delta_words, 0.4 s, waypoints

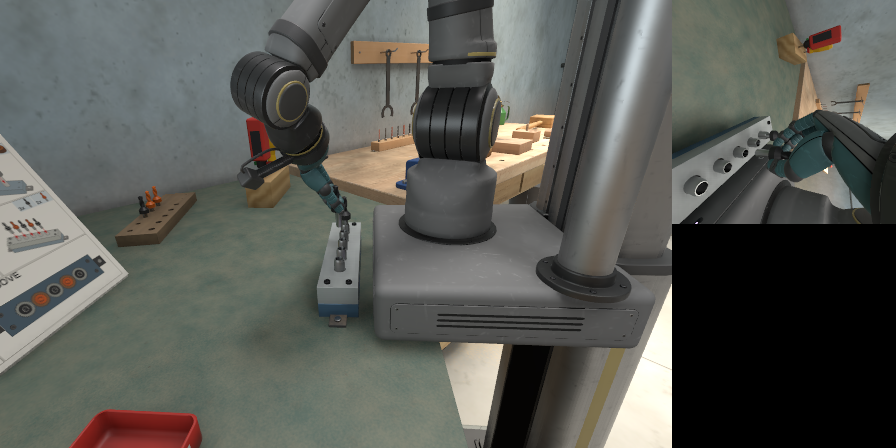R -7 178 494, 48 87 9, -18 0 98, 15, tips 12 25 104, 20 53 105, 5 51 105. Base. Camera 1167, -2 39 92, 100 4 0

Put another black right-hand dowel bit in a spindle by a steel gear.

R right 7 down 6 near 4 cw 1 close 14t500508498i499497499m499496498 B500500500
